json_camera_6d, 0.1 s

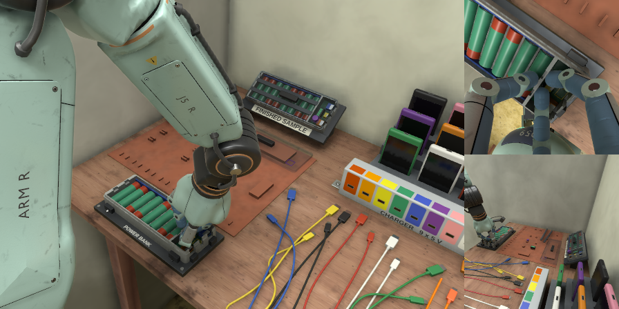R -79 130 752, -31 58 75, 71 66 -22, 11, tips 0 -13 146, 11 7 146, -12 7 145. Camera 608, 4 -78 -62
{"arm": {"position": [-0.079, 0.130, 0.752], "rotation": [0.630, -0.469, 0.619, 0.715, 0.663, -0.224], "gripper": 0.011, "thumb": [0.000, -0.013, 0.146], "index": [0.011, 0.007, 0.146], "middle": [-0.012, 0.007, 0.145]}}

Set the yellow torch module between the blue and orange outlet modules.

{"arm": {"position": [-0.079, 0.130, 0.753], "rotation": [0.629, -0.469, 0.619, 0.715, 0.663, -0.224], "gripper": 0.000, "thumb": [0.000, -0.011, 0.144], "index": [0.008, 0.004, 0.144], "middle": [-0.009, 0.005, 0.143]}}
